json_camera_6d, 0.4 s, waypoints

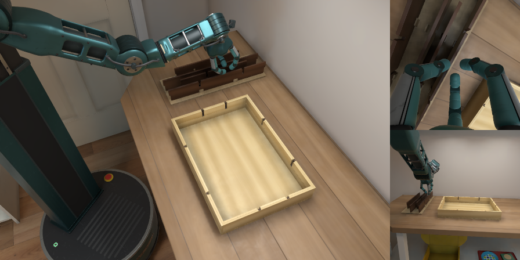R 112 -228 1165, 33 52 79, 35 71 -61, 20, tips 0 -18 152, 16 9 153, -16 9 153. Base. Camera 846, -6 -64 -76
{"arm": {"position": [0.112, -0.228, 1.165], "rotation": [0.877, -0.479, -0.045, 0.354, 0.705, -0.614], "gripper": 0.020, "thumb": [0.000, -0.018, 0.152], "index": [0.016, 0.009, 0.153], "middle": [-0.016, 0.009, 0.153]}, "base": [0.000, 0.000, 0.000]}

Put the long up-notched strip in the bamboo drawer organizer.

{"arm": {"position": [0.113, -0.201, 1.193], "rotation": [0.875, -0.482, -0.046, 0.354, 0.701, -0.620], "gripper": 0.019, "thumb": [0.000, -0.017, 0.152], "index": [0.016, 0.009, 0.153], "middle": [-0.016, 0.009, 0.153]}, "base": [0.000, 0.000, 0.001]}
